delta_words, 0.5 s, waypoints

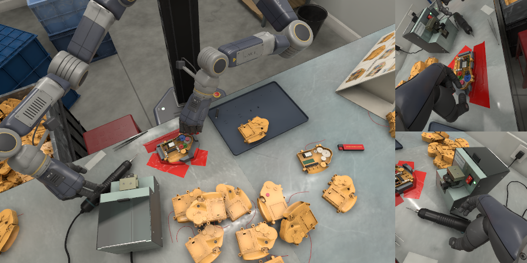R -338 656 235, 12 95 28, 73 10 -67, 60, tips 15 10 124, 23 84 125, 6 85 125, -10 40 66, -21 39 60. L -46 688 429, 5 100 2, 58 -5 81, 4, tips 18 -33 106, 18 -61 108, 7 -43 74, -10 -40 66, -22 -39 59. Base. Camera 738, -4 86 51, 100 4 0

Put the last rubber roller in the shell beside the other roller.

R right 0 open 1t500500500i501501500m500500500r500500500l500500500 L right 37 away 38 tipnear 3 cw 33 tipleft 5 open 1t500501500i500500500m500500500r500500500l500500500 B500500500
